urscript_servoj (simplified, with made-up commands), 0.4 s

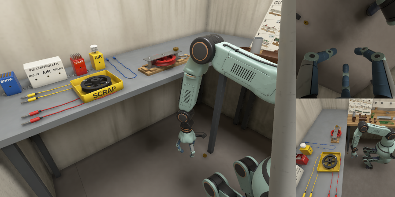R joints -16 54 107 -18 13 -78, 367 119 381, -12 -4 -99, -35 94 1, 52, tips 0 -34 146, 29 17 147, -29 17 147. Torso joints 24. Base. Camera -176 558 1180, 78 -32 -53, -42 -90 -8
servoj([-0.2744, 0.9465, 1.8651, -0.3077, 0.2331, -1.3568])
rq_move(162)
set_thumb([0.000, -0.034, 0.146])
set_index([0.029, 0.017, 0.147])
set_middle([-0.029, 0.017, 0.147])
set_torso([0.024])
set_base([0.000, 0.000, 0.0000])

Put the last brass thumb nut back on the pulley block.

servoj([-0.2048, 1.1917, 1.6706, -0.3390, 0.1686, -1.0794])
set_middle([-0.030, 0.017, 0.147])
